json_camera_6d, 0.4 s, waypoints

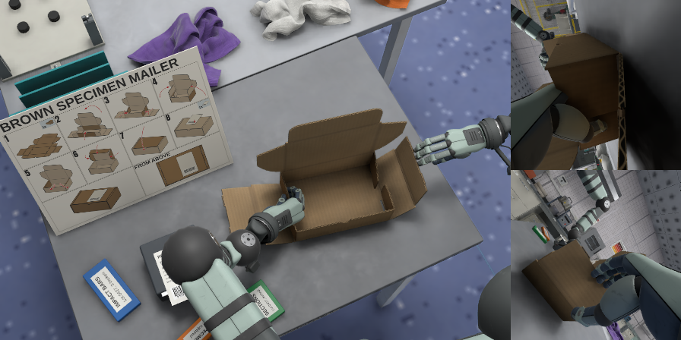R 365 -20 1294, -66 37 65, -71 -2 -71, 51, tips 12 7 104, 18 71 105, 4 71 105, -11 72 102. L 69 64 1343, -2 -44 90, -98 20 8, 0, tips 8 -35 103, 18 -44 105, 4 -45 104, -10 -46 101. Base. Camera 1287, -2 -40 -92
{"right": {"position": [0.365, -0.020, 1.294], "rotation": [0.248, 0.927, -0.280, -0.706, -0.025, -0.708], "gripper": 0.051, "thumb": [0.012, 0.007, 0.104], "index": [0.018, 0.071, 0.105], "middle": [0.004, 0.071, 0.105], "ring": [-0.011, 0.072, 0.102]}, "left": {"position": [0.069, 0.064, 1.343], "rotation": [0.217, 0.874, 0.436, -0.976, 0.202, 0.082], "gripper": 0.000, "thumb": [0.008, -0.035, 0.103], "index": [0.018, -0.044, 0.105], "middle": [0.004, -0.045, 0.104], "ring": [-0.010, -0.046, 0.101]}, "base": [0.000, 0.000, 0.000]}

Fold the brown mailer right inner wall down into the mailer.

{"right": {"position": [0.313, 0.007, 1.315], "rotation": [0.232, 0.938, -0.256, -0.613, -0.063, -0.787], "gripper": 0.052, "thumb": [0.012, 0.007, 0.104], "index": [0.018, 0.072, 0.105], "middle": [0.004, 0.071, 0.105], "ring": [-0.011, 0.072, 0.102]}, "left": {"position": [0.070, 0.065, 1.348], "rotation": [0.206, 0.869, 0.450, -0.978, 0.191, 0.080], "gripper": 0.000, "thumb": [0.016, -0.065, 0.086], "index": [0.016, -0.027, 0.097], "middle": [0.004, -0.031, 0.096], "ring": [-0.009, -0.042, 0.099]}, "base": [0.000, 0.000, 0.000]}
